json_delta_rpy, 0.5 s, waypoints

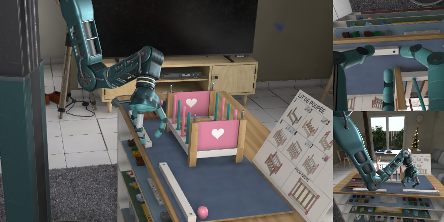R 359 -234 149, 8 3 -100, 27 96 5, 49, tips 0 -35 152, 27 16 152, -27 16 152. Base. Camera 466 -1671 795, -3 93 -36, 100 5 4

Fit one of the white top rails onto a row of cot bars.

{"arm": {"position": {"x": 95.2, "y": -109.5, "z": -89.0}, "rotation": {"roll": -1.4, "pitch": 4.7, "yaw": 3.1}, "grip": 0.35, "thumb": {"thumb_x": 0.0, "thumb_y": 0.8, "thumb_z": 0.6}, "index": {"index_x": 2.0, "index_y": 1.4, "index_z": 0.6}, "middle": {"middle_x": -3.0, "middle_y": 1.4, "middle_z": 0.6}}, "base": {"forward": -0.1, "left": 0.0, "turn_left": 0.0}}
